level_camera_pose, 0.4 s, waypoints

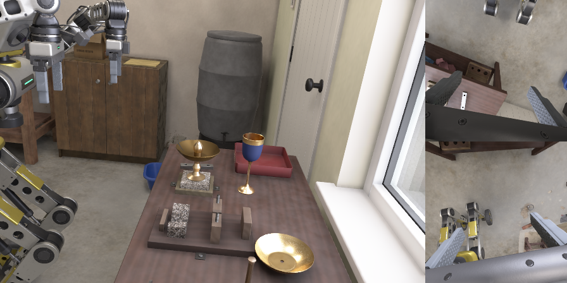R -373 241 851, 0 100 0, 13 0 -99, 110. L -303 265 1198, 0 100 0, -13 0 99, 110. Base. Camera 550, 3 37 93, 100 -9 0
R407560463500600500513500401110 L424566550500600500487500599110 B500500500

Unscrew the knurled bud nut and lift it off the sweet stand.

R407560462500600500513500401110 L424566549500600500487500599110 B591491387
